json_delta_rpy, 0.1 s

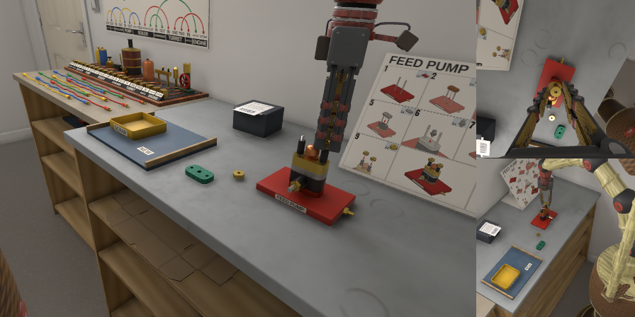R 699 21 1005, 0 0 -100, -74 -67 0, 32. Camera 312 -327 1194, 45 77 -45, 88 -48 6

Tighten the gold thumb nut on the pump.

{"arm": {"position": {"x": -0.1, "y": -0.1, "z": 0.4}, "rotation": {"roll": 0.0, "pitch": 0.0, "yaw": 9.0}, "grip": 0.09}}
